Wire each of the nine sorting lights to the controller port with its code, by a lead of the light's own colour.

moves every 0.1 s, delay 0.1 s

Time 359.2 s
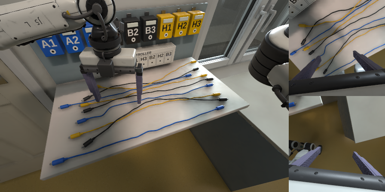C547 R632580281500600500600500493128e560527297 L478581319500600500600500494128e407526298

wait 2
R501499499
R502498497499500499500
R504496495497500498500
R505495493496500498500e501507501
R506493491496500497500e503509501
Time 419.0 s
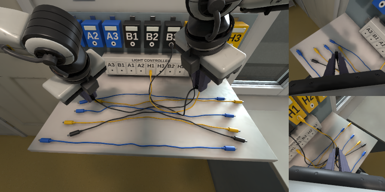C547 R535562323528589536557515419012e589495278 L455578324486589543566476571012e392510284

R458485527504481503500e482497506 L507496519504517496500
R459486528504481503500e482498506 L508497520504517496500
R460486529504481503500e483503509 L508497521504517496500
R460487530503482502500e483509512 L508498522505517495500
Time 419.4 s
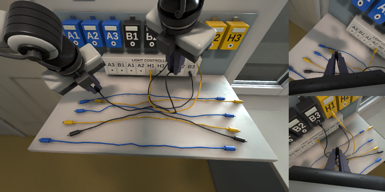C547 R516555336512588546577521439012e581496282 L459577333503587550580468551012e385514279

R460488530503482502500 L508498523505517495500
R459489530504481503500 L508499524504517496500
R460490531504481503500 L510501527504517496500
R462493533504482503500 L512505529505517496500e497508499
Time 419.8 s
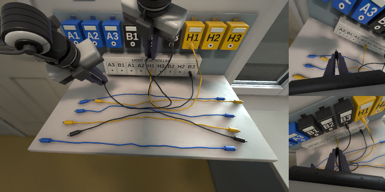C547 R499551349496586551590526464012e572499287 L463577345522583552588460526012e381520276

R466500534504482503500 L513511534505517496500
R471505533504481503500 L515516538505517496500
R482510528503483502500 L516520536504515496500
R491513521503487502500 L514521531503513497500
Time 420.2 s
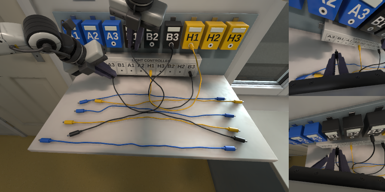C547 R489553361481584551595529487012e567507291 L468583359538578550589454505012e383525280

R496512514502492502500 L510517523502508498500
R499508509501496501500 L507512515501504499500
R500504504 L504506507
hold
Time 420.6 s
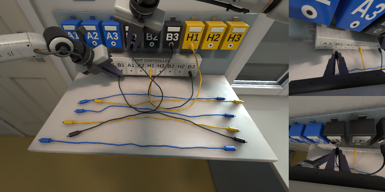C547 R487556366476582551595531495012e567511292 L472589366543576548588453496012e387528284

R500500500500500500500
hold
L500500500
R500500503 L500500503
R501500506499500500500 L501500507500501500500
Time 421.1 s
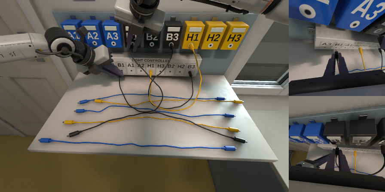C547 R487556366476582551595531495012e567511292 L472589366543576548588453497012e387528285

R501500506 L501500507
R500500506 L501500506
R499500507 L500500508
R500500511 L500500512
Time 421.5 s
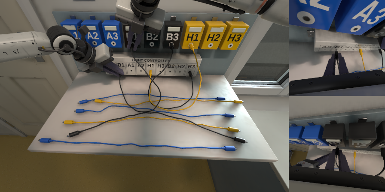C547 R488556369476583550595531495012e565512293 L472589369543577547588453496012e389529286

R501501516502500500500 L501501516502499500500
R500502519504501500500 L501501520504498500500
R500501516 L501501517
hold
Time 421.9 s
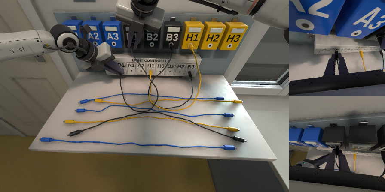C547 R488557372477583551595530495012e562513295 L472589373542577547589454496012e391529290

hold
hold
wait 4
R500501515 L501501516
R500501514 L501501515
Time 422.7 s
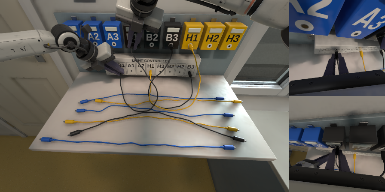C547 R488557372477583550595530495012e563513295 L472589372542578547589454496012e390529289

R500501513
hold
hold
L501501519504498499500
L501501522505498499500
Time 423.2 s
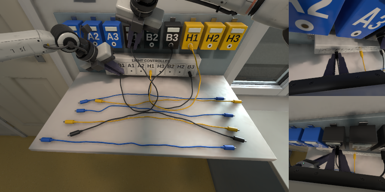C547 R488557372477583551595530495012e563513295 L472589372542577547589454496012e391529289

R500501513502500501500
L501501522
R500501513
hold
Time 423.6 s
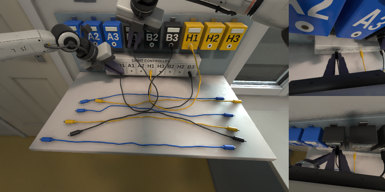C547 R488557372477583550595530495012e563513295 L472589373542577547589454496012e391529290

hold
L501502520
L501501517
L501501513504498499500
L501501513503499499500
hold
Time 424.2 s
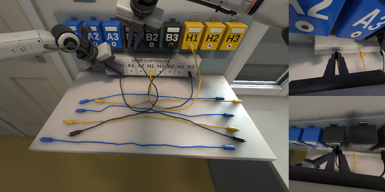C547 R488556372477583550595530496012e563512295 L472589373542577548589454496012e390529289

hold
R500501506502501501500 L501501506502499499500
R500501501501500501500 L500501500501500499500e497496497
R500500499 L500501499
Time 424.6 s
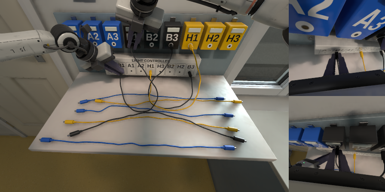C547 R488556370476583551595530496012e564512293 L472588371543577548588453496012e390528287

R500500499500500501500
hold
hold
hold
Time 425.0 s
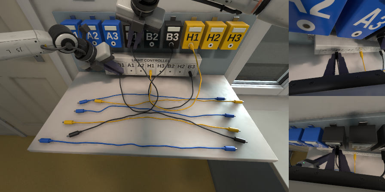C547 R488556370475583551595531496012e565512293 L472588371543576548588453496012e389528287

R500500499499500500510 L500501499500500500511
hold
hold
hold
hold
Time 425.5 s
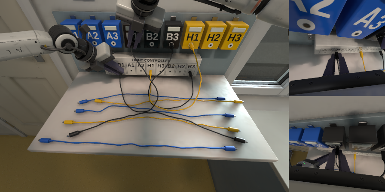C547 R488556370475583550595531495022e565512293 L472589371543576548588453496023e389528287

hold
R500499500 L500499500
R502494497 L498496499
R505488492 L497493496
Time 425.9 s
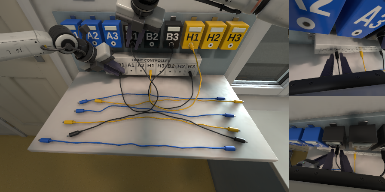C547 R488555369475583550595531495022e565511293 L471588370543576548588453496023e389528286

R515483487500503499500 L494489494499496501500
R525483483499506499500 L492486492498492502500
R533488483498510498500 L492486490497488502500
R536494485498513498500 L492486490496484503500
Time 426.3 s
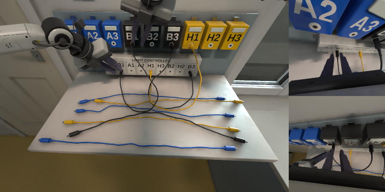C547 R500548362483584551594529484022e573506290 L468582367534579551589455510023e387524284

R537498487498514498500 L490488489495482503500
R538500488497514497500 L490489488495482503500
R538501488497515497500e515490491 L489491487496483504500
R538501488497515497500e516491490 L488494487496483504500
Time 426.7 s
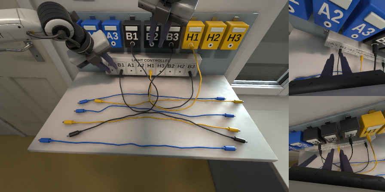C547 R514548357495586551590526465022e582502286 L464578362518583553586460533023e390518285

R539501488497514498500e516494491 L488496486495482503500
R539503489497514498500 L487497486495482503500
R538502489497514497500 L487499485496483503500
R537502489497514497500 L487500485496483503500
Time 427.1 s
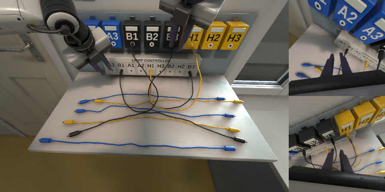C547 R533549351511588547580520444022e589500282 L458576355498587549573468560023e393513286

R538503489497514497500 L487501486495482503500
R538505489498514498500 L488501486495482504500
R538506489498514498500 L488502486495483504500e512490504
R538506489497515497500 L487503485496483503500
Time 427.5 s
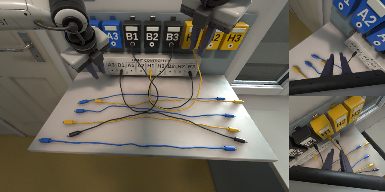C547 R548551347521589541568517429022e596500278 L453577349483590541558475578023e397510288

R537507489497515497500 L487503485496482503500
R537510490497514497500 L487503486495482503500
R537513490498514498500e513502493 L488504486495483504500
R535516490498514498500 L488505486496483504500
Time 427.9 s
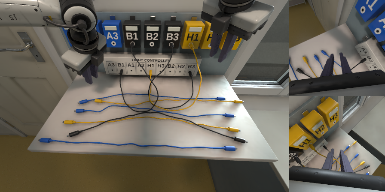C547 R566556342534589531549511414022e601502275 L446579342468591527533484593023e401508289

R531520491498514497500 L487505486496482503500
R528526492497514497500 L487506487495482503500
R522532495497514498500 L487507488495483503500
R516536497498514498500 L488509489496483503500
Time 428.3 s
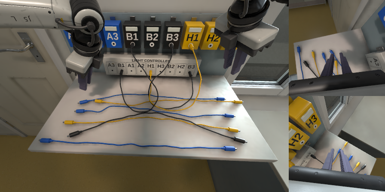C547 R577567339541589520532507406022e605507275 L442581337460591513511491599023e404509292

R510538498498514497500 L488513491496483504500
R506538499498514497500 L490515494496483504500
R504535500497514498500 L493515498496482503500
R503531500498514498500 L495514500496483503500
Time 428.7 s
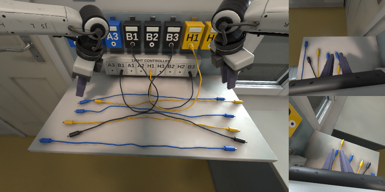C547 R581585338548587505508501400022e601514281 L437588334453588493481497598023e408513295

R502523500499512498500 L496511500496486503500
R502516500499509499500 L498507500497489502500
L499503500499494501500
R500502500
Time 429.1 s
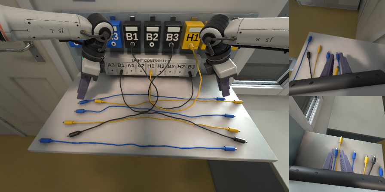C547 R581591338550587499498500400022e597518285 L436591334453586483468500595023e412516298

R500500500500500500500
R500500500 L500500500
hold
R502500501500500500503 L500501500
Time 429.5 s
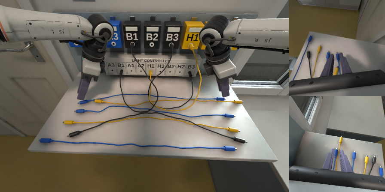C547 R581591338550587499497500400022e597518285 L436591334452586484468500595023e412516298

R512505506 L499508501500498500500
R523512511500501500500 L499517502500497500500
R524516511 L500520502500498500500
R519517507 L500519500
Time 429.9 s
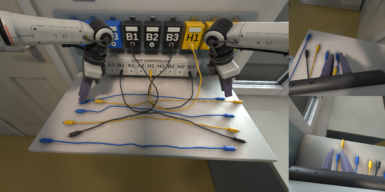C547 R589595342550587498496500400025e599521284 L436597335453586482465500594023e413520299

R510515503e501503500 L499514500
R504513500e500501500 L499509500
R500507496e503503499 L500504500
R500503492e505500497
